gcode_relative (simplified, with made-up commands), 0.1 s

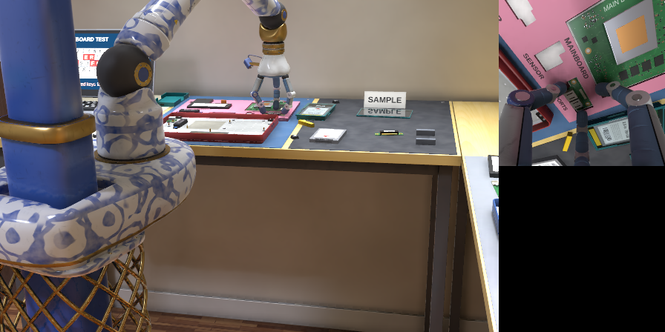R 626 -37 827, 0 0 -100, 77 -64 0, 48, tips 0 -33 147, 26 15 146, -28 17 147. Base. Camera -1002 -907 1261, 82 48 -31, 50 -87 -3

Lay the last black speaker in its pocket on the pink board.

G91 G1 X-1.1 Y0.9 Z8.9 A0.0 B0.0 C-0.3 S49.4
